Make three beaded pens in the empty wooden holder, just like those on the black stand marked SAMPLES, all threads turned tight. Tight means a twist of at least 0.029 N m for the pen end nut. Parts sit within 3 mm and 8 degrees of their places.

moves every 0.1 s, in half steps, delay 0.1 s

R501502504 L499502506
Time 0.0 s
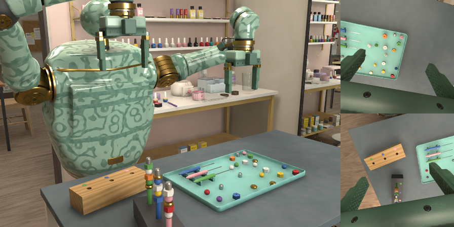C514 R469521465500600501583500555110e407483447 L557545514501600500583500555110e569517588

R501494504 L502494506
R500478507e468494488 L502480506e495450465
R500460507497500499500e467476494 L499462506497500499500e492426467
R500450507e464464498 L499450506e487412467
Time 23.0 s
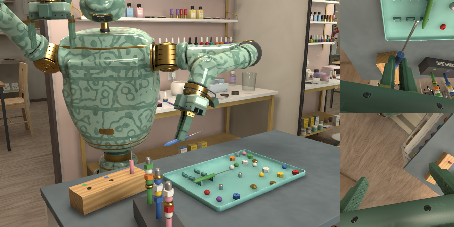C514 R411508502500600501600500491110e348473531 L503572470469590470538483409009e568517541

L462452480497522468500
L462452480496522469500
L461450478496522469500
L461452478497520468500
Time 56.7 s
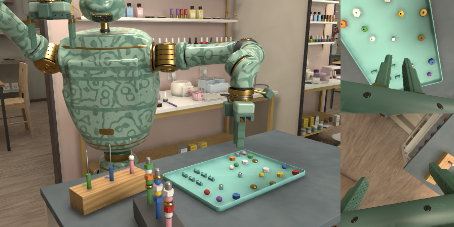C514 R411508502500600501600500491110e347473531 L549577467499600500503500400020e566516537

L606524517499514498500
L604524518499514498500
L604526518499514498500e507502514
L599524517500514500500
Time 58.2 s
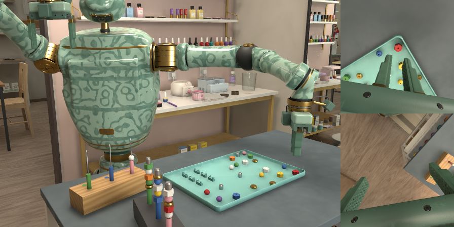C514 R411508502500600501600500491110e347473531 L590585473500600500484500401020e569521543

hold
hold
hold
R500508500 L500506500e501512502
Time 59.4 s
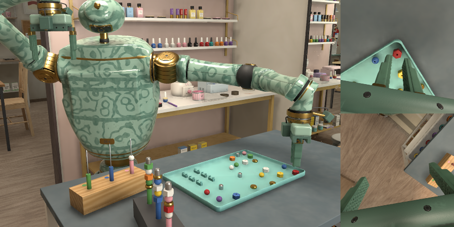C514 R411516502500600501600500491110e346482528 L590594473500600500483500401020e570539544

hold
L500506500
L498512501
L497520502500498500500
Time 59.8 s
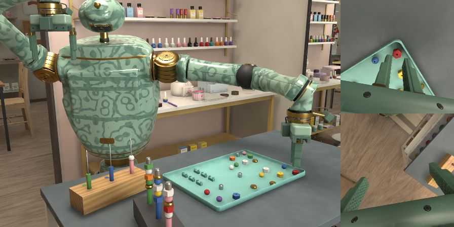C514 R411517502500600501600500491110e346482528 L590594473500600500483500401020e570539544

L494528502
L496534501
L498530501
L500522500
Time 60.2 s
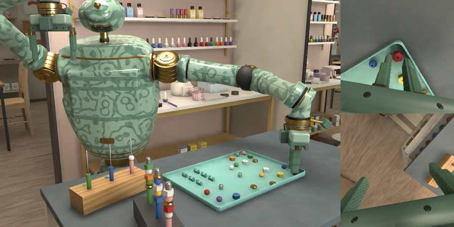C514 R411517502500600501600500491110e346482528 L589600473500600500484500401020e570540544

L501514502
hold
hold
L498500501500500500480
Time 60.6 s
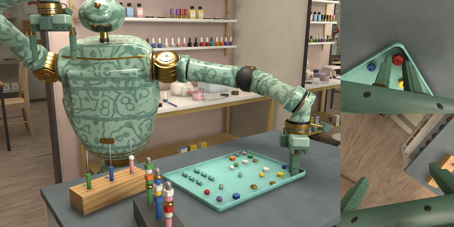C514 R411517502500600501600500491110e346482528 L589602473500600500484500401020e570541543

hold
hold
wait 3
L500486500
L496468501
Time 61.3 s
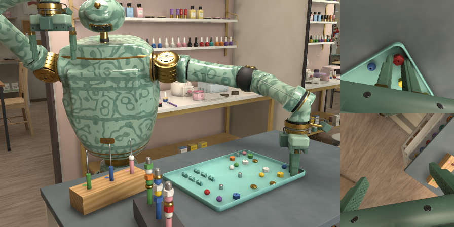C514 R411517502500600501600500491110e346482528 L589602473500600500484500401016e570541543

L473454496500498500500
L447450493500494500500
L419454487500492500500
L402462484502490499500
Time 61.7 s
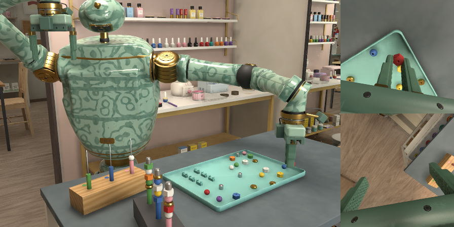C514 R411517502500600501600500491110e346482528 L584593472500600500486500401016e570538544

L393468481503490501500
L390468481501490502500
L388468482501490502500
L391468482500490500500
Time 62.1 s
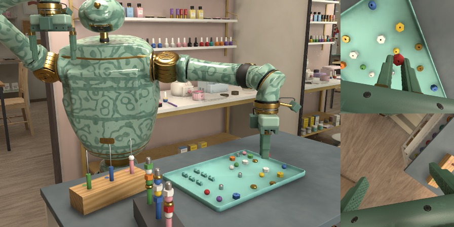C514 R411517502500600501600500491110e346482528 L562585469500600500493500400016e569538541

L390468481500490500500
L390468481501490502500
L391468482501490502500
L391468482501490502500
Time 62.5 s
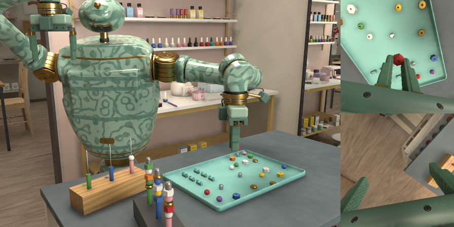C514 R411517502500600501600500491110e346482528 L540578465501600500500500400016e565539532

L391468482498490501500
L391468482498490501500
L391468482500490500500
L390466481501490502500
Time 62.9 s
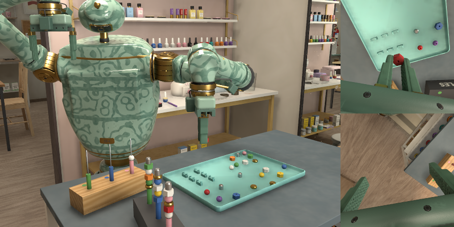C514 R411517502500600501600500491110e346482528 L517571461500600500507500400016e557536520

L390466481501490502500
L391468482498490501500
L391468482498490501500
L394468483498490501500
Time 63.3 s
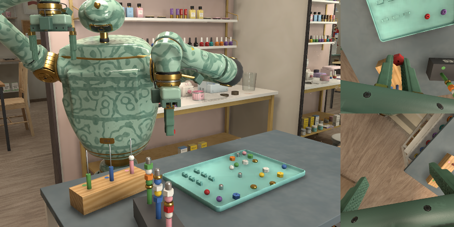C514 R411517502500600501600500491110e346482528 L494563458500600501515501401016e544530507

L402470484498490501500
L415478485498492501500
L443498491
L471516496500498500500
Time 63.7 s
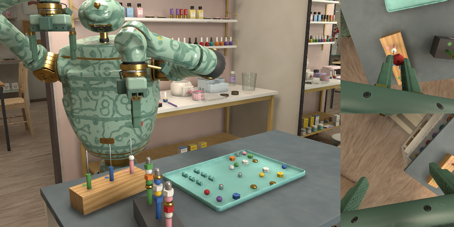C514 R411517502500600501600500491110e346482528 L474557454500600500521500402016e529523499

L493518500
hold
hold
L498502501
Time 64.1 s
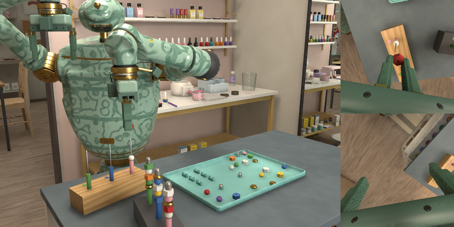C514 R411517502500600501600500491110e346482528 L470559454500600500522500403016e526524497

L498504501
L501514504
L500524507
L498530508
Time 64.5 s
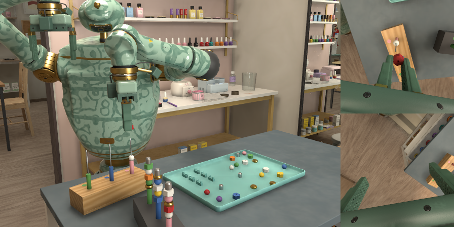C514 R411517502500600501600500491110e346482528 L470560454500600500522500403016e526524497

L498530508
L501526504
L501516502
L501510502
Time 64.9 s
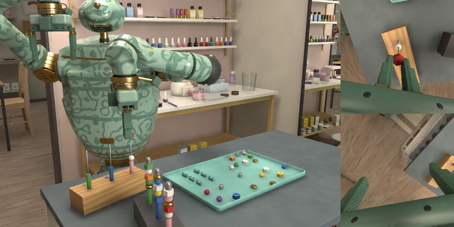C514 R411517502500600501600500491110e346482528 L470565455500600500522500402016e527528498

hold
hold
hold
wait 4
L499512503
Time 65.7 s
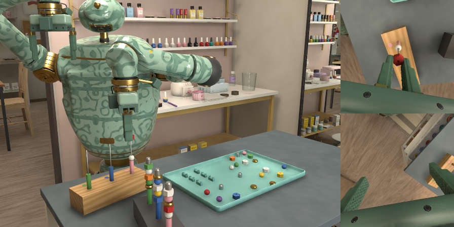C514 R411517502500600501600500491110e346482528 L470567455500600500522500402016e527529498

L499524503
L501540502
L500548500
L500544500
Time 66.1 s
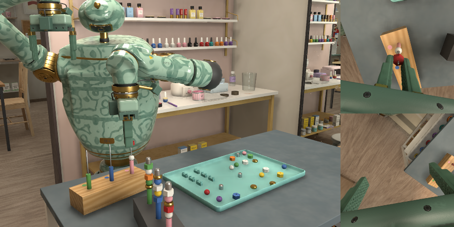C514 R411517502500600501600500491110e346482528 L470572455500600500522500402016e528531498

L500532500498500501510
L501518502
L501508502500500500500
hold
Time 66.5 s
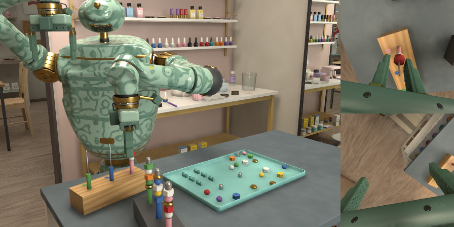C514 R411517502500600501600500491110e346482528 L470577455500600500522500402026e528536498

hold
hold
L500486500
L500466500
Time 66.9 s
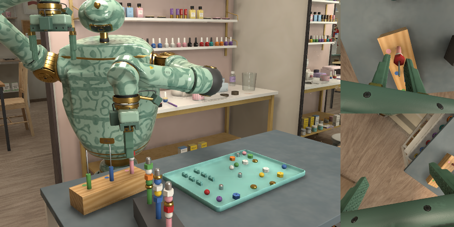C514 R411517502500600501600500491110e346482528 L470578455500600500522500402026e528536498

L502438503
L509422506500498500500
L533430516500494500500e527452515
L558452528500490500500
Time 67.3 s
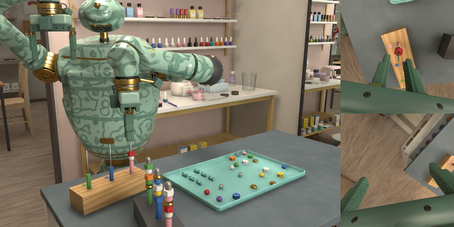C514 R411517502500600501600500491110e346482528 L471564456500600500523500403026e528528498

L581480537500486500500
L594500542500484500503
L599520549502482499500
L598530547502482499500
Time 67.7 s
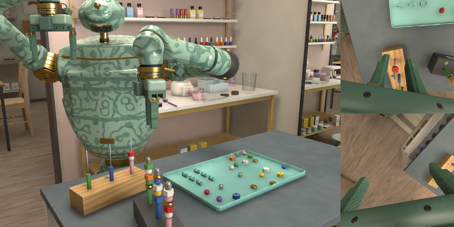C514 R411517502500600501600500491110e346482528 L488560463500600499533499406029e542525506

L596538546502482499500
L596544546502482499500
L594546545502482499500
L592544546502482499500
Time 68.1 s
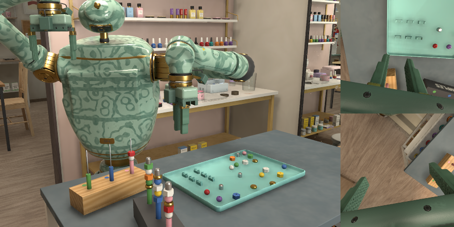C514 R411517502500600501600500491110e346482528 L508568472500600500545500411029e558529521

L592544546502482499500
L594544545502482499500
L593544543500484500500
L593544543500484500500
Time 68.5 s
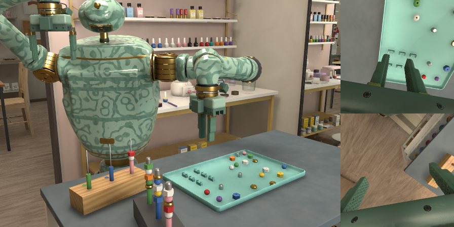C514 R411517502500600501600500491110e346482528 L527577481500600500556500417029e568532538

L591542545500482500500
L591542545502482499500
L591542545502482499500
L591544545499482498500
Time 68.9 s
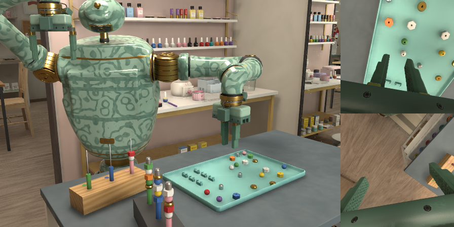C514 R411517502500600501600500491110e346482528 L547585490500600500566501425029e574532556

L587542542499484498500
L579536538500486500500
L558526528500488500500
L537520519
